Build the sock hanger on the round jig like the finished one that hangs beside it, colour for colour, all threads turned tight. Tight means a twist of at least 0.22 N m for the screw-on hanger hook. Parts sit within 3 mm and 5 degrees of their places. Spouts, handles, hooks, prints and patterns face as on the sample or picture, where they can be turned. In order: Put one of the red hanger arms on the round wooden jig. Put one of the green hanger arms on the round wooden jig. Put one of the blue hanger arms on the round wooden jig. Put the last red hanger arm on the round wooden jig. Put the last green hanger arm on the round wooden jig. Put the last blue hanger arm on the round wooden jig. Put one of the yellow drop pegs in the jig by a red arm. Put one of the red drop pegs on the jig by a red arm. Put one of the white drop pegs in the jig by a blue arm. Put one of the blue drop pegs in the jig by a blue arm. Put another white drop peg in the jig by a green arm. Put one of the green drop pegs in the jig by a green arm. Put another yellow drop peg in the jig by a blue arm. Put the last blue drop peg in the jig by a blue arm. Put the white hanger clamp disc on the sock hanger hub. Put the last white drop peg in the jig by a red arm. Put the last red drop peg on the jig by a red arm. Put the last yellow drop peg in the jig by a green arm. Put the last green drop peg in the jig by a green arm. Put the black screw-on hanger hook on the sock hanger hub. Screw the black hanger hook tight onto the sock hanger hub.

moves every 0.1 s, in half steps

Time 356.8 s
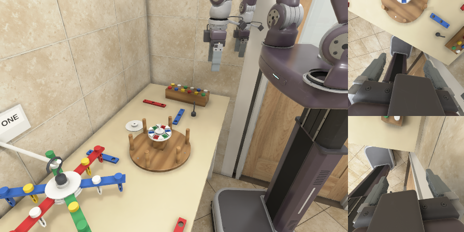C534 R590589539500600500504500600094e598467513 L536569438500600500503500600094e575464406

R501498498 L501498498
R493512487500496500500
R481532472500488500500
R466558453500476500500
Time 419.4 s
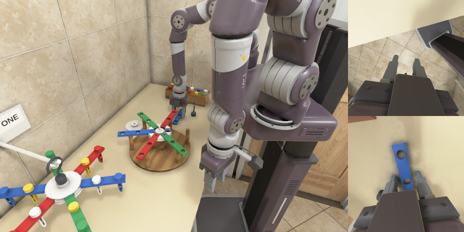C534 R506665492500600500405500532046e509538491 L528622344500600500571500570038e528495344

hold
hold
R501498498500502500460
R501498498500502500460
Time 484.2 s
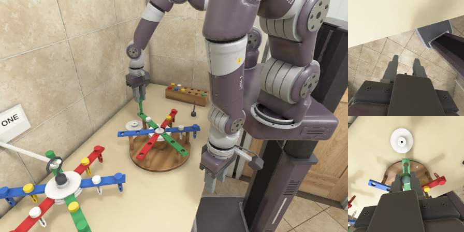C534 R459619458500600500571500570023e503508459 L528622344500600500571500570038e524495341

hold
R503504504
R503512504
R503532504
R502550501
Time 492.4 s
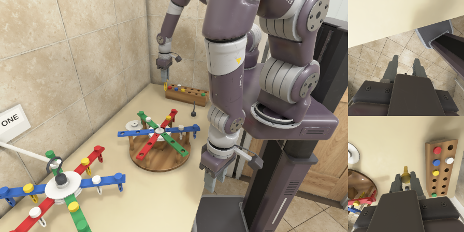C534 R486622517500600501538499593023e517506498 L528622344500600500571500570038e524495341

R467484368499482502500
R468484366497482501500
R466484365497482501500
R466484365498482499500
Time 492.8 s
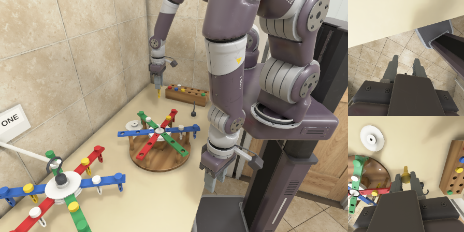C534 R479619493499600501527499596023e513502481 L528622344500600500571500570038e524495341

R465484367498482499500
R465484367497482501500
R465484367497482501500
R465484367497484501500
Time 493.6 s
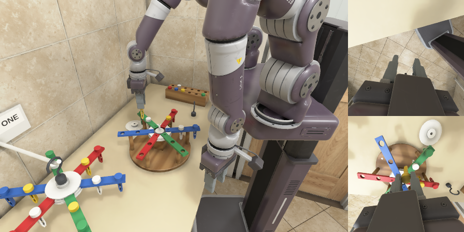C534 R463614433500600501503499600023e508504447 L528622343500600500571500570038e524495341

R477522409497492501500
R487530446497496501500
R494522477
R498508495499498502500
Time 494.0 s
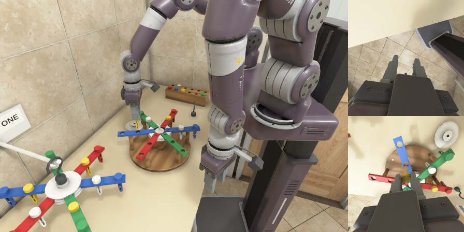C534 R460619423500600500500500600023e506511439 L528622343500600500571500570038e524495341

hold
hold
hold
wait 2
R502498505
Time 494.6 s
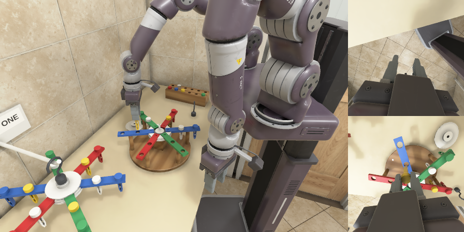C534 R460619423500600500500500600023e506511439 L528622343500600500571500570038e524495341

hold
hold
hold
R500506500
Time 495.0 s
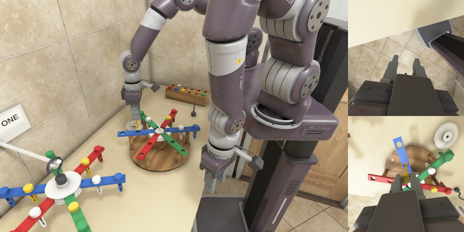C534 R460619423499600500500500600023e506511439 L528622343500600500571500570038e524495341

R499514502
R501528503
R501544503
R502562501
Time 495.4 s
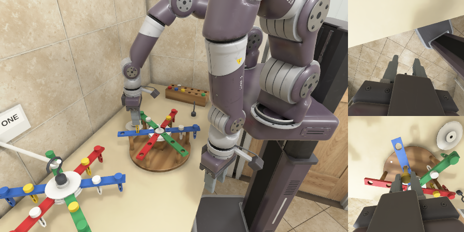C534 R460626423500600500500500600023e503515438 L528622343500600500571500570038e524495341

R502572501
R504556502
R504532502
R502512501
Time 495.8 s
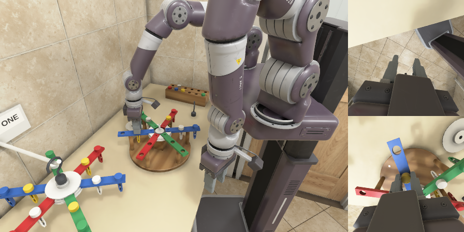C534 R460638423500600500500500600023e500524437 L528622343500600500571500570038e524495341

hold
hold
hold
R501498503500500500511
hold
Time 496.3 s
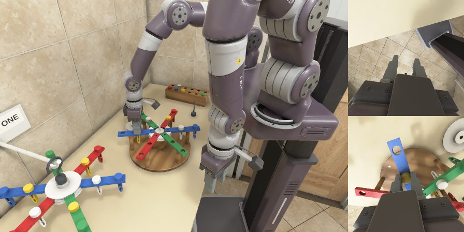C534 R460638423499600500500500600025e500525437 L528622343500600500571500570038e524495341

hold
hold
hold
hold
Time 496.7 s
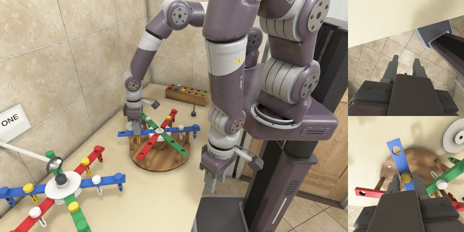C534 R460638423500600500500500600034e500525437 L528622343500600500571500570038e524495341

R504480505
R507462513
R517464545498502499500
R530478581499504497500
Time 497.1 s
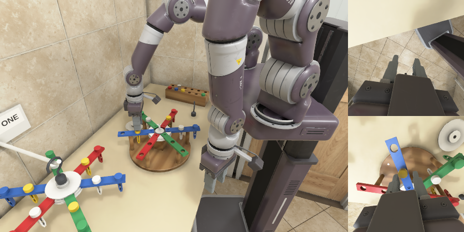C534 R461633427500600500500500600034e502519440 L528622343500600500571500570038e524495341

R539492608500506500500
R543500621500508500500
R547504628501508498500
R548504629501508498500
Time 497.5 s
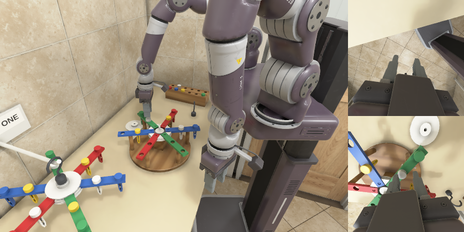C534 R470632452500600499505501600034e503513455 L528622344500600500571500570038e524495341

R547506628502510501500
R547506628502510501500
R548504626503510499500
R547504628501510498500e514498591 Le501500503
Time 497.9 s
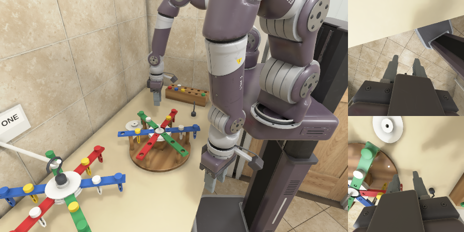C534 R479633479500600499512501599034e506511474 L528622344500600500571500570038e524495341

R545504627501510498500
R545506627503510499500
R547506628503510499500
R547504628502510501500
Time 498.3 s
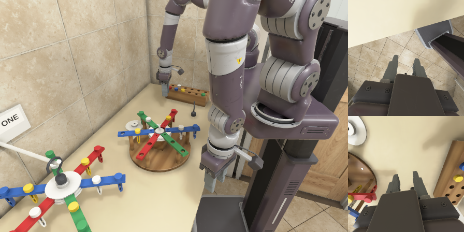C534 R489635505500600499519501598034e511512494 L528622344500600500571500570038e524495341

R545504627502510501500
R546504625503508499500
R544506624503506499500
R543510617503506499500
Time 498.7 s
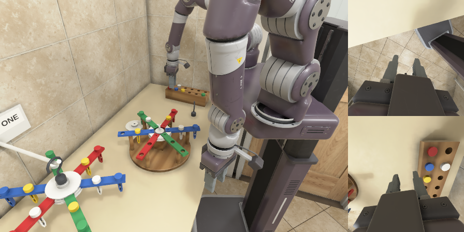C534 R498636532500600499525501597034e521516510 L528622344500600500571500570038e524495341

R533518589
R521522556503504499500
R509514527
R503504508
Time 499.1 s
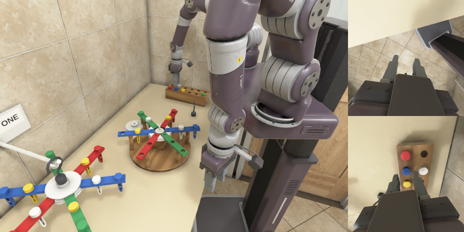C534 R503640546500600499528501596034e525522518 L528622344500600500571500570038e524495341

hold
hold
hold
hold
R504498497
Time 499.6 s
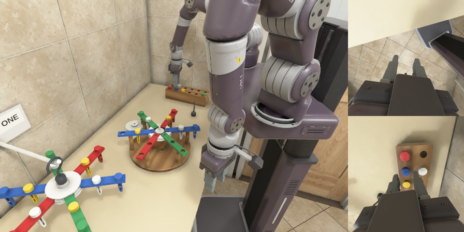C534 R503640546500600500528500596034e525522518 L528622344500600500571500570038e524495341

hold
R502498496
hold
hold
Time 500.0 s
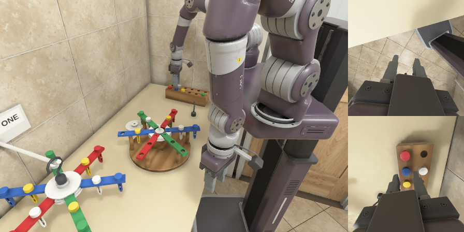C534 R503640545500600500528500596034e524522518 L528622344500600500571500570038e524495341

hold
R503518499
R503536499
R503542499
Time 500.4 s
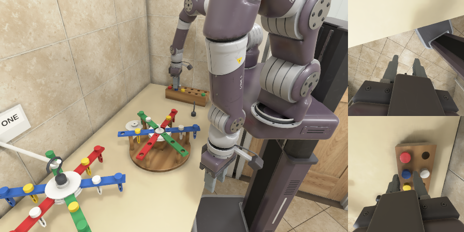C534 R503645545500600500528500596034e524526519 L528622344500600500571500570038e524495341

R503534499
R503518499
hold
hold
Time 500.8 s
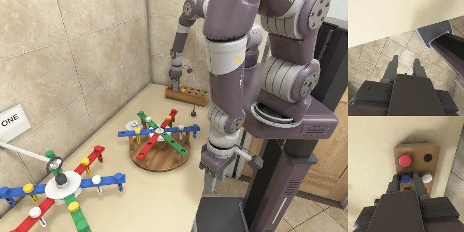C534 R503649545500600500528500596034e523530520 L528622344500600500571500570038e524495341

hold
R501498498
R501498498500500500466
hold
hold
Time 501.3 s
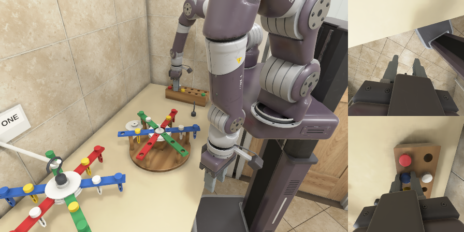C534 R503649545500600500528500596023e523530520 L528622344500600500571500570038e524495341

hold
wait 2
R503476499
R503448499
R501418498
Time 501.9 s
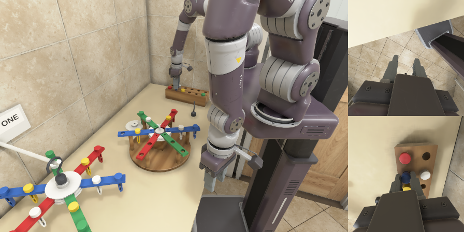C534 R503644545500600500528500596023e524525519 L528622344500600500571500570038e524495341

R499400493500498500500
R490406472500496500500
R477426445500494500500
R462450413498492499500
